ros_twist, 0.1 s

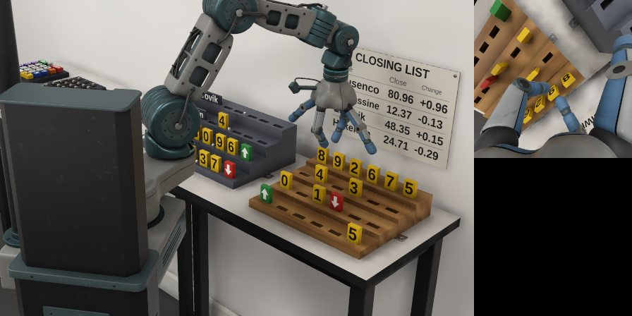R 457 -395 96, 5 2 -100, 82 -58 3, 21, tips 0 -20 157, 124 0 138, 0 20 158, -124 0 138. Base. Camera -1149 -449 764, 90 16 -41, 18 -98 1

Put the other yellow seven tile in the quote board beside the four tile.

twist: {linear: {x: -0.113, y: -0.214, z: -0.012}, angular: {x: 0.01, y: 0.10, z: 0.01}}
gripper: {position: 0.022}
thumb: {thumb_x: 0.000, thumb_y: 0.000, thumb_z: 0.000}
index: {index_x: 0.000, index_y: 0.000, index_z: 0.000}
middle: {middle_x: 0.000, middle_y: 0.000, middle_z: 0.000}
ring: {ring_x: 0.000, ring_y: 0.000, ring_z: 0.000}
cmd_vel: {linear: {x: 0.000, y: 0.000}, angular: {z: 0.00}}
